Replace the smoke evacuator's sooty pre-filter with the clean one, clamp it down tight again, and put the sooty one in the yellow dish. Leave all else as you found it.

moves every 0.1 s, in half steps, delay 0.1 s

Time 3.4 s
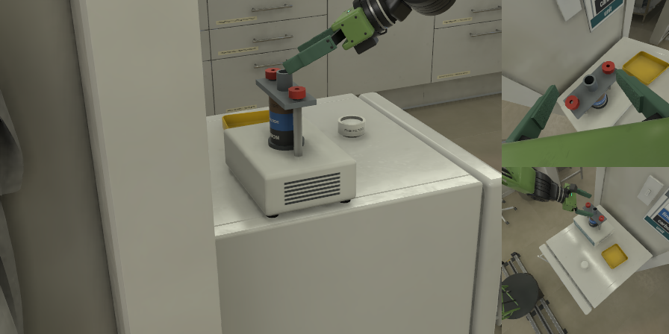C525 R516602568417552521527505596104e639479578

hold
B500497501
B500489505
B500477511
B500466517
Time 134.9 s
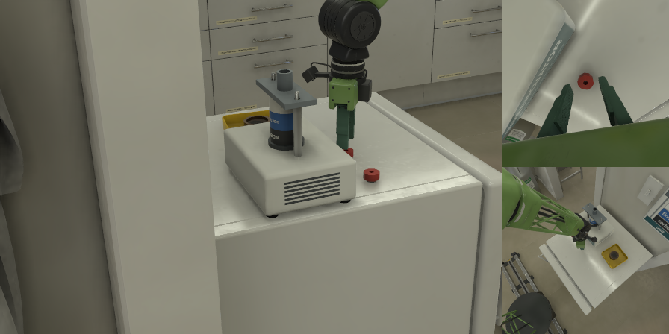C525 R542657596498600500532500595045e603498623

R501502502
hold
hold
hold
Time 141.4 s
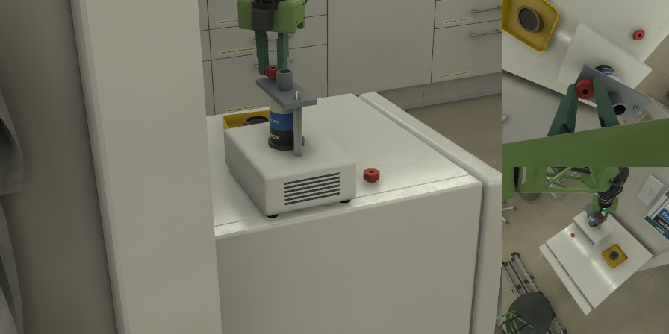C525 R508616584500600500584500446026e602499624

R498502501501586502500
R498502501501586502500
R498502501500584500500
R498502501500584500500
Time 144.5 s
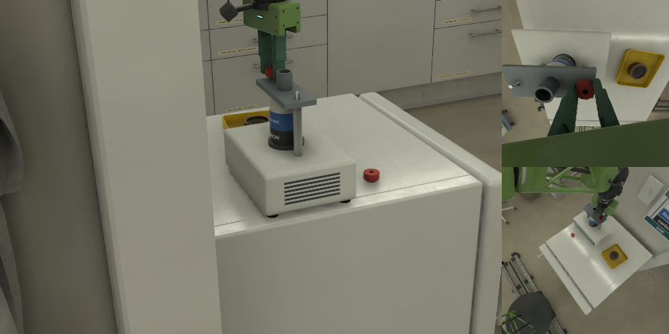C525 R507616584500600500443500582027e602499624

hold
hold
R500500500500494500500
R500500500500466500500
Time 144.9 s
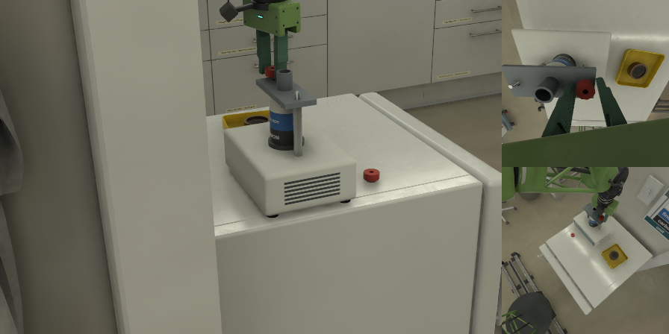C525 R507616584500600500441500581037e602499624

R501502502500438500500
R501502502500424500500
R500500500500420500500
R500500500500418500500
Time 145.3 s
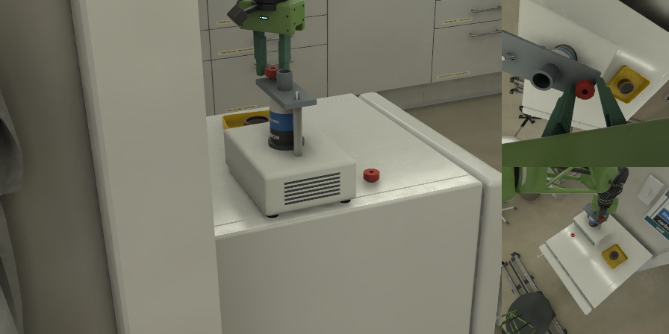C525 R508617584500600500409500542037e602499624

R500500500500418500500
R500500500500418500500
R500500500500420500500
R500500500500420500500
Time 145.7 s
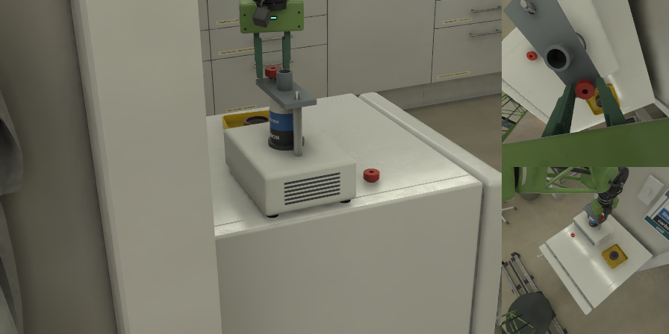C525 R508617584500600500402500482037e602499624

R500500500502418499500
R500500500502418499500
R500500500500420500500
R500500500500420500500
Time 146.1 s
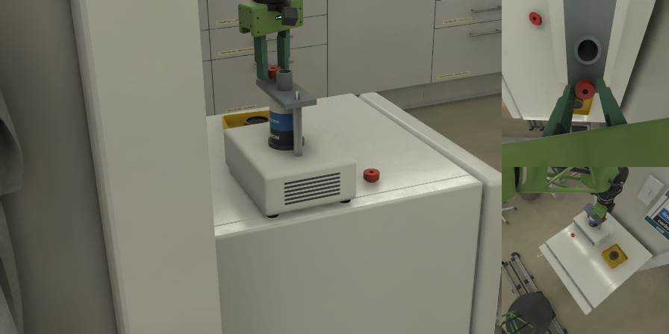C525 R508617584500600500424500435037e602499624

R500500500500418500500
R499500498500418500500
R500500500500420500500
R500500500500420500500
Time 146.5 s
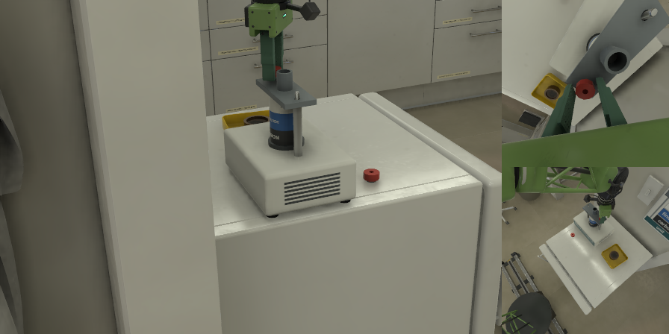C525 R508617584500600500481500402037e602499624

R500500500500418500500
R500500500500418500500
R500500500500418500500
R500500500500420500500
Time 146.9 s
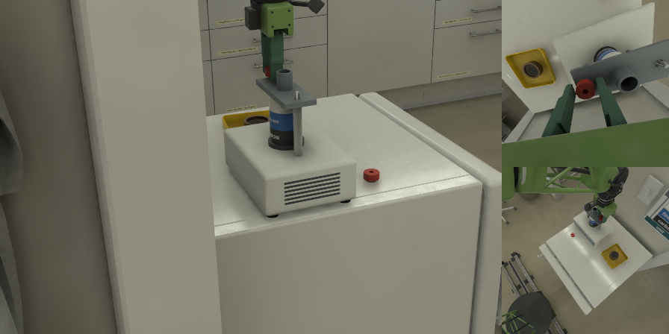C525 R508617584500600500534500406037e602499624

R500500500500420500500
R500500500502418499500
R500500500502418499500
R500500500500420500500
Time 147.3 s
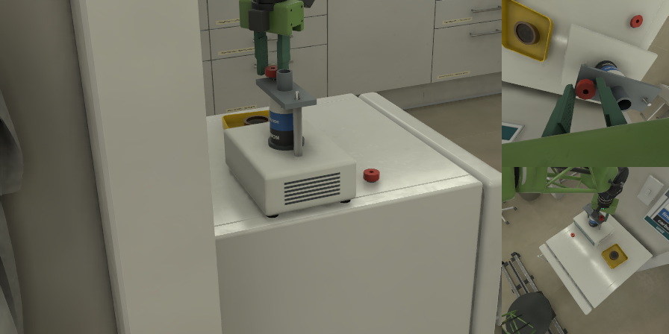C525 R507617584500600500581500442037e602499624

R500498500500420500500
R500500500500418500500
R500500500500418500500
R500500500500420500500
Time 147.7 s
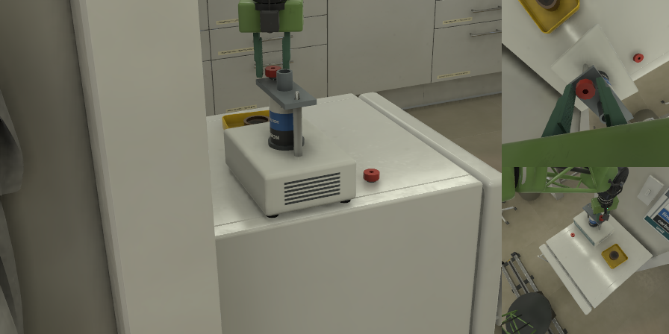C525 R508617584500600500600500498037e602499624

R500500500500420500500
R500500500500418500500
R500500500500418500500
R500500500500418500500
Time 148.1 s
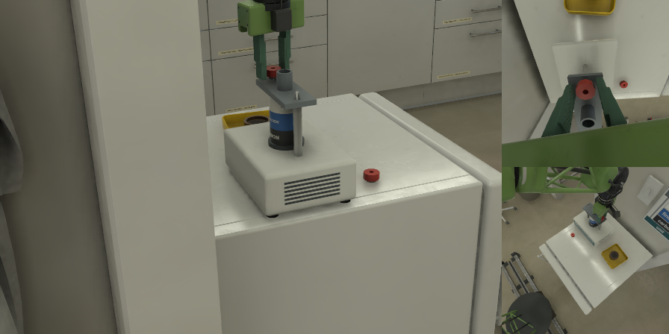C525 R508616584500600500579500561037e602499624

R500500500500420500500
R500500500500420500500
R500500500500418500500
R500500500500436500500
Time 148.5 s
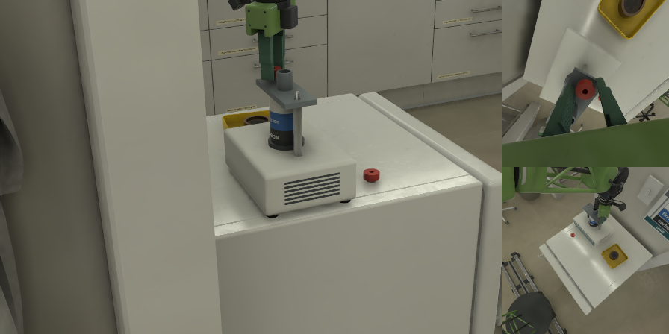C525 R508617584500600500531500595037e602499624

R500500500500470500500
R500500500500492500500
hold
R500500500500500500480
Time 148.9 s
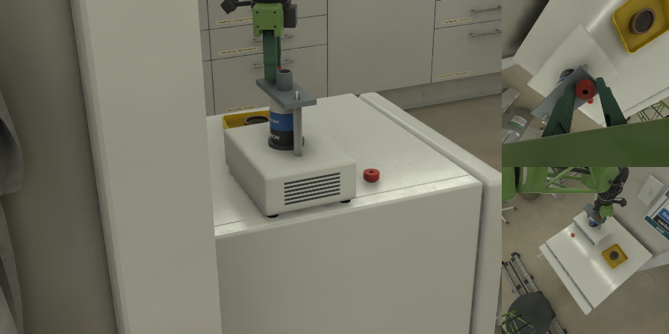C525 R508617584500600500517500599037e602499624

hold
hold
hold
hold
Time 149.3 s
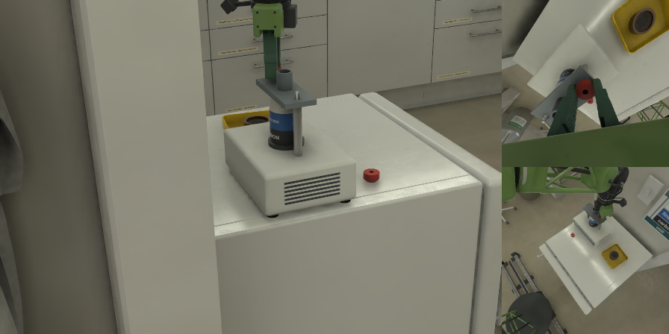C525 R508617584500600500517500599027e602499624

hold
R500498500500518500500
R500500500500552500500
R500500500500574500500
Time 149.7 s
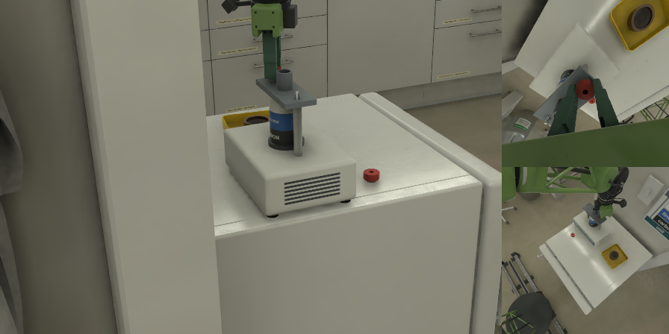C525 R508617584500600500527500596026e602499624

R500500500500580500500
R500500500500582500500
R500500500500582500500
R500500500500582500500
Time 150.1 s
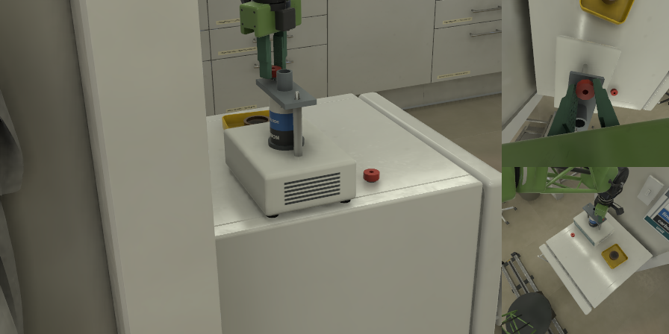C525 R508617584500600500581500559026e602499624

R500500500500582500500
R500500500500582500500
R500500500500582500500
R500500500500582500500
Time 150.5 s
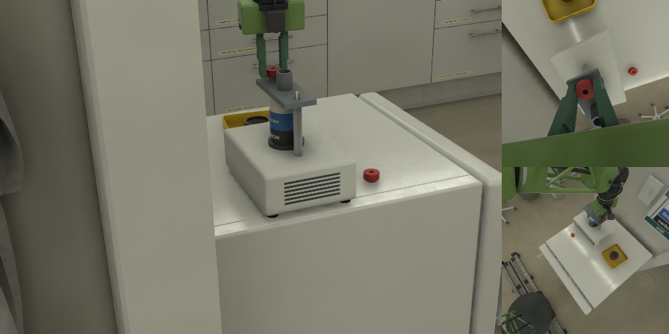C525 R508617584500600500600500509026e602499624

R500500500500582500500
R500500500500582500500
R500500500500582500500
R500500500500582500500
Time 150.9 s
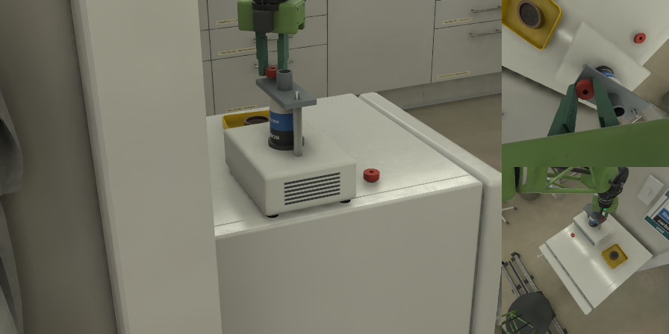C525 R508617584500600500587500451026e602499624

R500500500500582500500
R500500500500582500500
R500500500500582500500
R500500500500580500500
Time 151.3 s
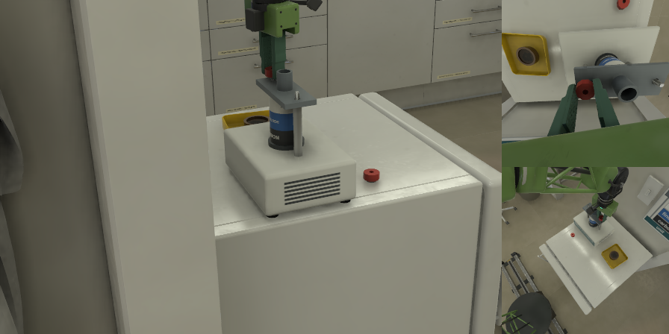C525 R508617584500600500536500407026e602499624

R500500500500580500500
R500500500500582500500
R500500500500582500500
R500500500500582500500
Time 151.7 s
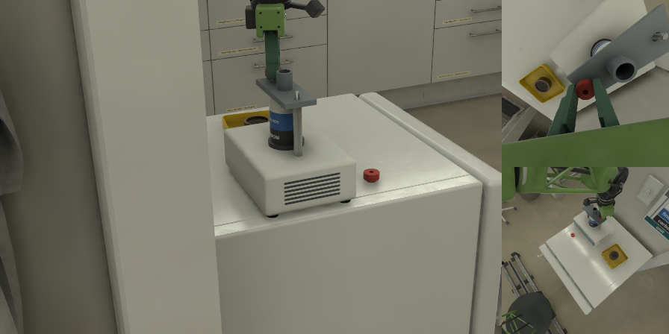C525 R508617584500600500477500403026e602499624

R500500500500582500500
R500500500500582500500
R500500500500582500500
R500500500500582500500
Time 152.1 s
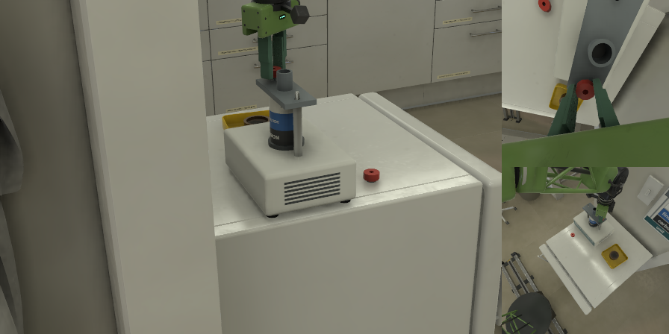C525 R508617584500600500426500433026e602499624

R500500500500582500500
R500500500500582500500
R501500502500582500500
R501500502500582500500
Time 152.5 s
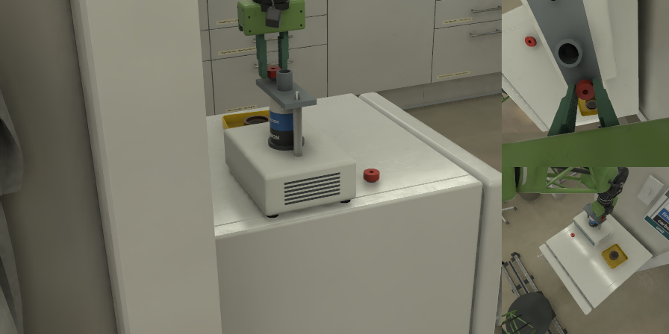C525 R508617584500600500402500480026e602499624

R501500502500582500500
R500500500500582500500
R500500500500582500500
R500500500500582500500
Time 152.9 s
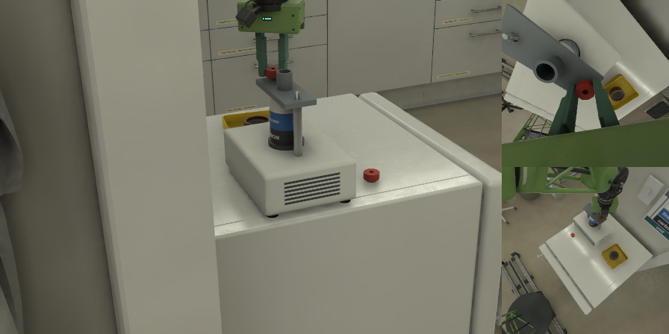C525 R508617584500600500411500546026e602500624

R501500502500582500500
R501500502500574500500
R501498502500544500500
hold
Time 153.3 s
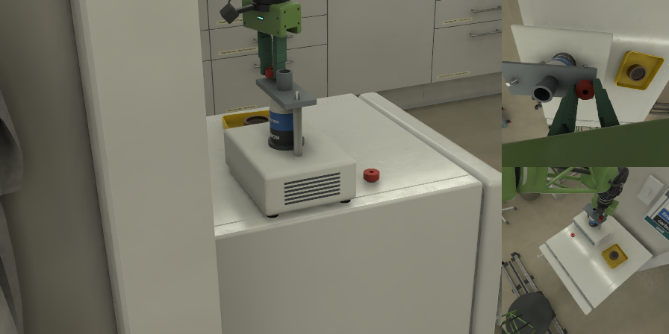C525 R508617584500600500443500582026e602500624

R500498500500502500500
hold
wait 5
R501496502500500500510
hold
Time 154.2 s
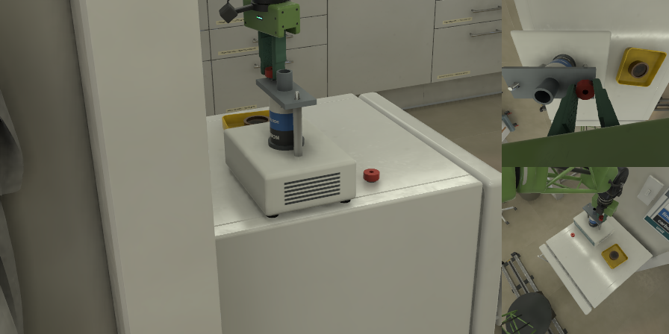C525 R508617584500600500445500583026e602500624

hold
R499502498
R499502498500492500500
R500500500500462500500
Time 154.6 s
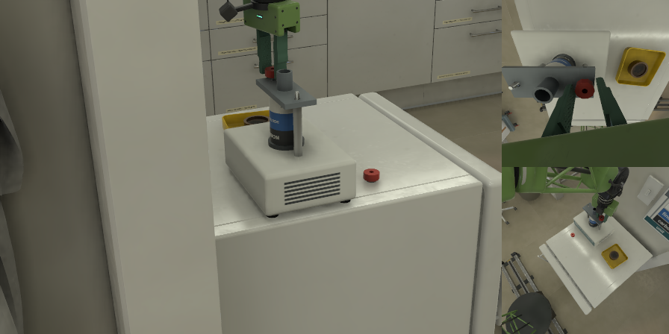C525 R508616584500600500445500583037e602499624

R500500500500434500500
R500500500500422500500
R500500500500418500500
R500500500500418500500
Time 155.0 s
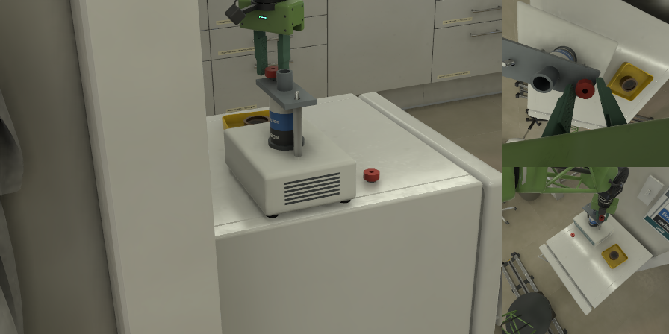C525 R508617584500600500412500548037e602499624

R500500500500418500500
R500500500500418500500
R500500500500420500500
R500500500500420500500
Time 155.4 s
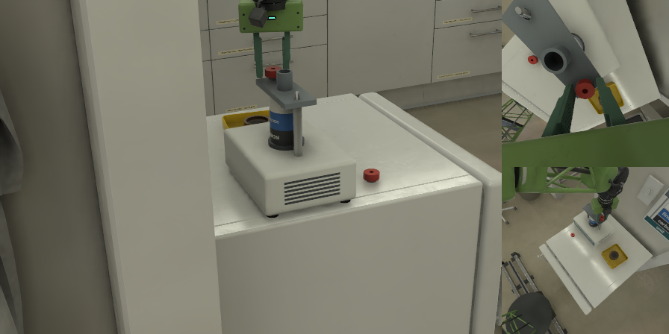C525 R508617584500600500400500497037e602499624

R500500500500418500500
R500500500500418500500
R500500500500418500500
R500500500500420500500
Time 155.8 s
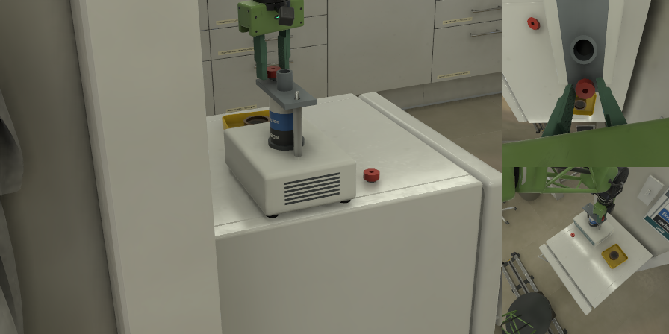C525 R508617584500600500419500441037e602499624

R500500500500420500500
R500500500500418500500
R500500500500418500500
R500500500500418500500
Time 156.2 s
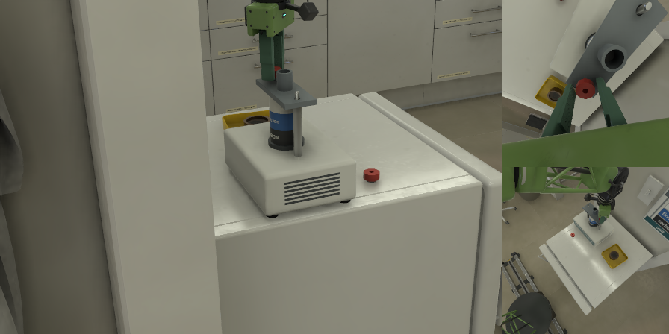C525 R508617584500600500475500403037e602499624

R500500500500420500500
R500500500500420500500
R500500500500418500500
R500500500500418500500
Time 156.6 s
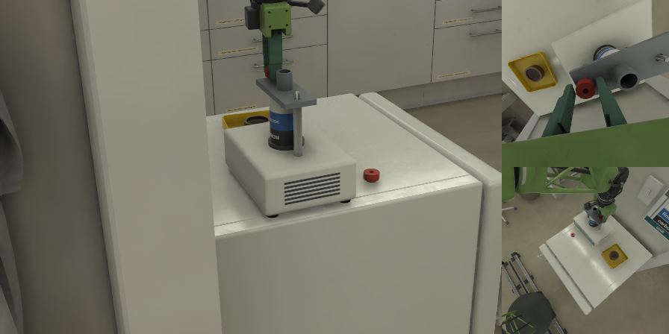C525 R508617584500600500526500404037e602499624

R500500500502418499500
R500500500502420499500
R500500500500420500500
R500500500500418500500
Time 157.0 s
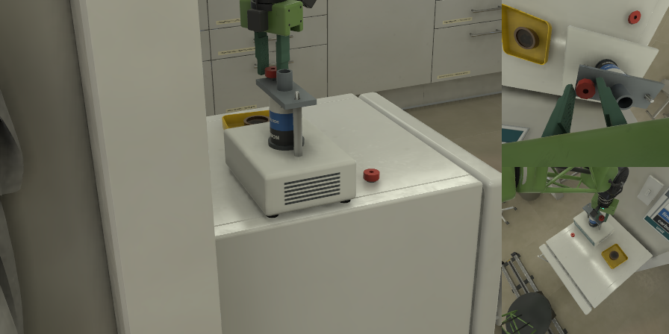C525 R508617584500600500581500442037e602500624

R500500500500418500500
R500500500500418500500
R500500500500420500500
R500500500500420500500
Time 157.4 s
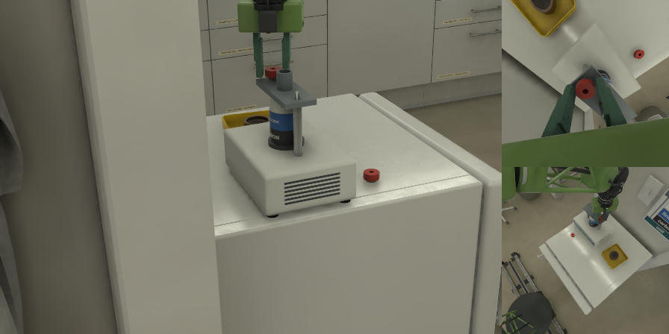C525 R508617584500600500600500491037e602499624

R500500500500418500500
R500500500500418500500
R500500500500418500500
R500500500500420500500
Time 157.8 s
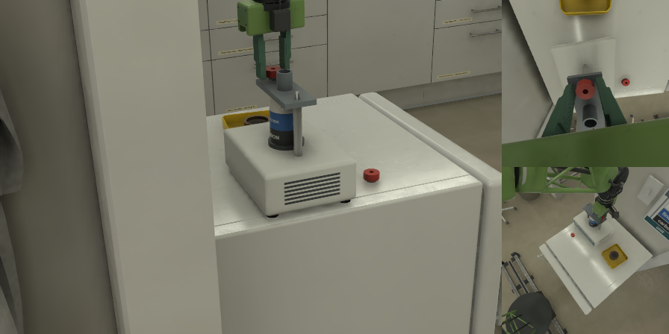C525 R508617584500600500583500555037e602499624

R500500500500420500500
R500500500500418500500
R500500500500420500500
R500500500500442500500
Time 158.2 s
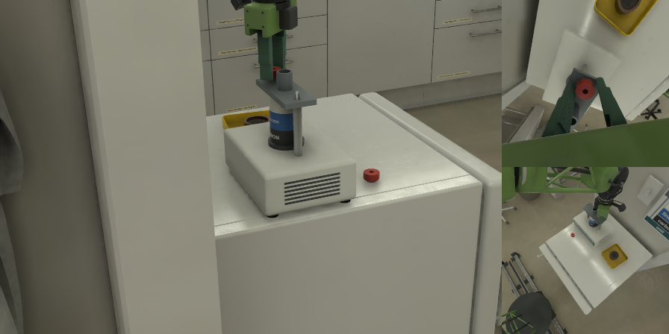C525 R508617584500600500544500590037e602499624

hold
R500500500
R500498500500500500480
hold
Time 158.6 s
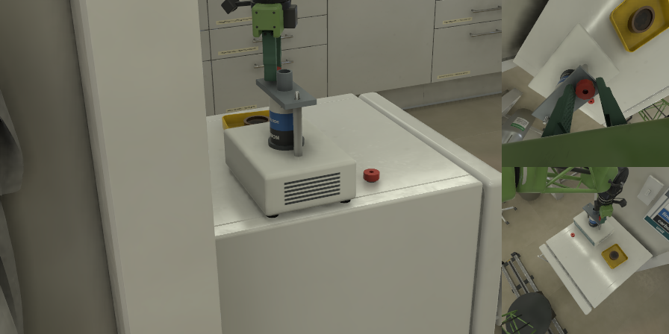C525 R508617584500600500520500598037e602499624

hold
hold
hold
hold
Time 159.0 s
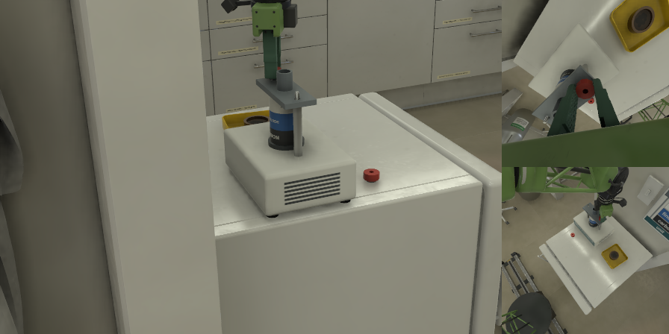C525 R508616584500600500519500598027e602499624

hold
R500500500500524500500
R500500500500558500500
R500500500500576500500
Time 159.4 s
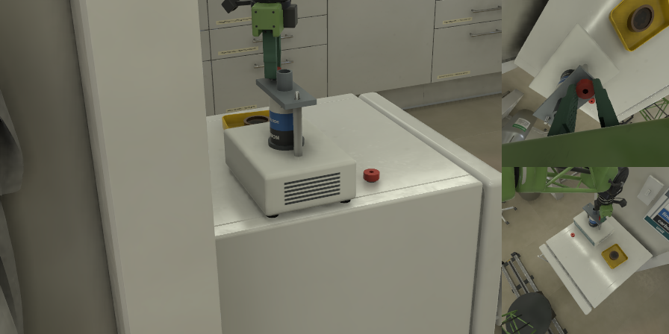C525 R508616584500600500526500597026e602499624

R500500500500580500500
R500500500500582500500
R500500500500582500500
R500500500500582500500
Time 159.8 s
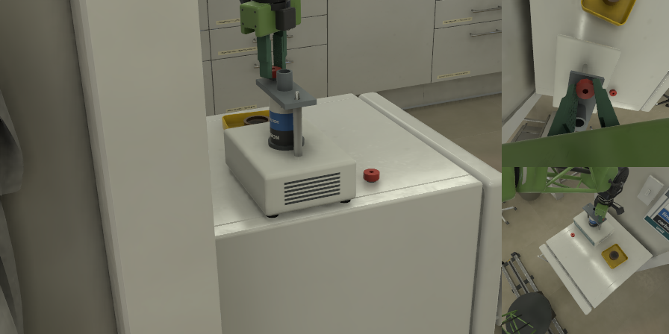C525 R508616584500600500575500566026e602499624

R500500500500582500500
R500500500500582500500
R500500500500580500500
R500500500500580500500
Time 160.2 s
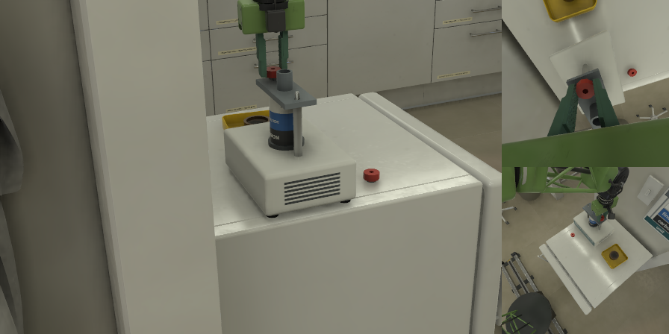C525 R508617584500600500599500512026e602500624

R500500500500582500500
R500500500500582500500
R500500500500582500500
R500500500500582500500
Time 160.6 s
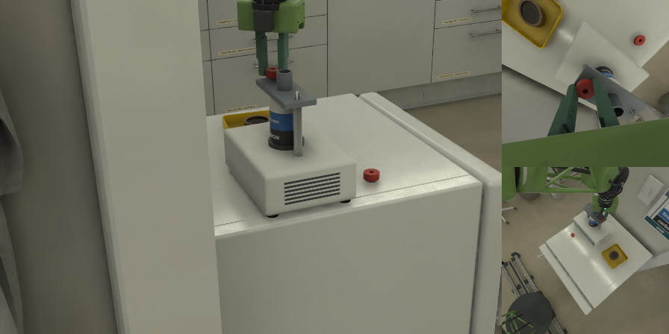C525 R508617584500600500589500454026e602499624

R500500500500582500500
R500500500500582500500
R500500500500580500500
R500500500500580500500
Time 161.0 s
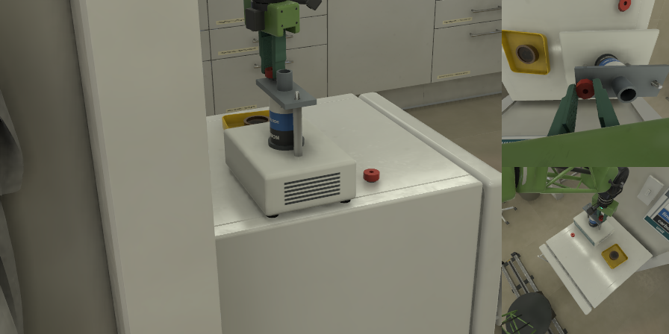C525 R508617584500600500540500408026e602499624

R500500500500582500500
R500500500500582500500
R498500501500582500500
R498500501500582500500
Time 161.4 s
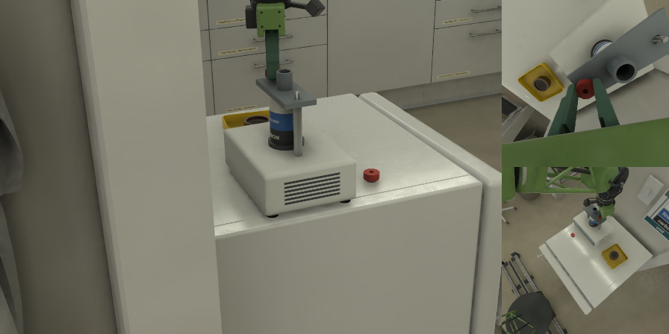C525 R508617584500600500488500401026e602499624

R500500500500582500500
R500500500500580500500
R500500500500580500500
R501500502500582500500
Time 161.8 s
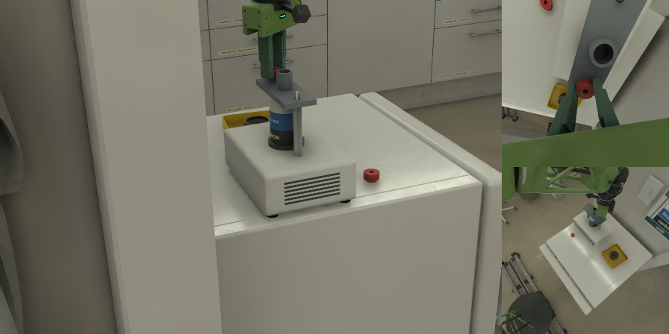C525 R508617584500600500434500425026e602499624

R501500502500582500500
R501500502500582500500
R501500502500582500500
R501500502500582500500
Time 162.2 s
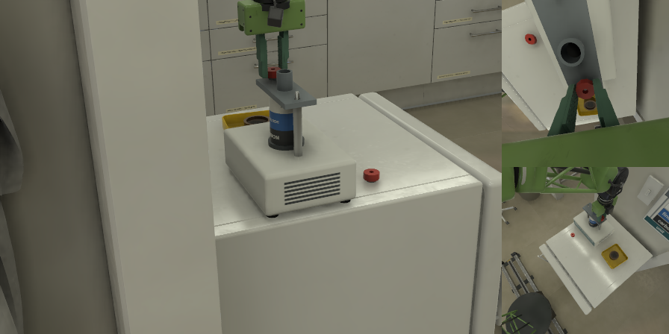C525 R508617584500600500403500476026e602499624

R501500502500582500500
R501500502500582500500
R501500502500580500500
R501500502500580500500
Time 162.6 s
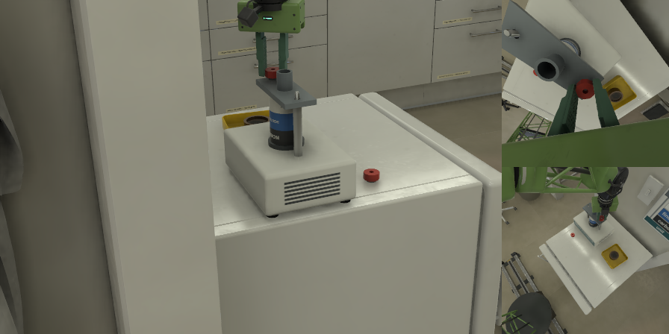C525 R508617584500600500407500536026e602499624

R501500502500582500500
R501500502500570500500
R501500502500538500500
hold
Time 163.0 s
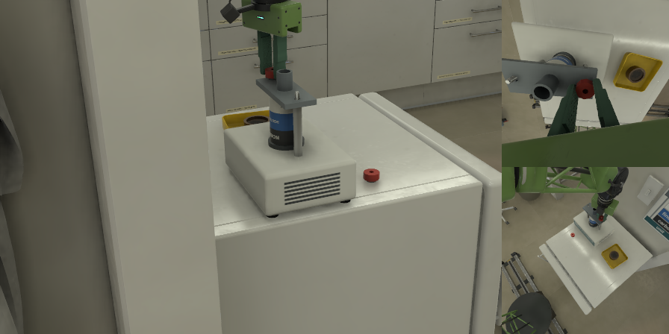C525 R508617584500600500441500580026e602499624

hold
R501500502500500500510
hold
hold
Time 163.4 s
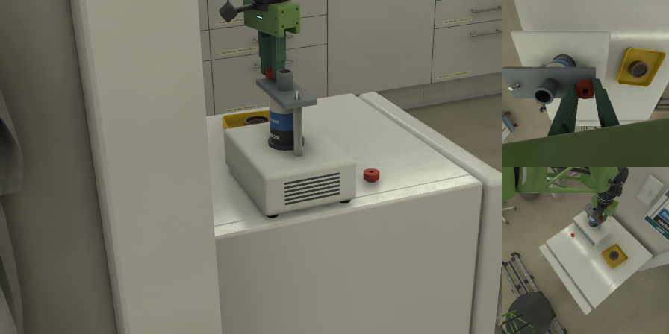C525 R508617584500600500445500584032e602499624

hold
R499500498500496500500
R499500498500472500500
R500500500500440500500
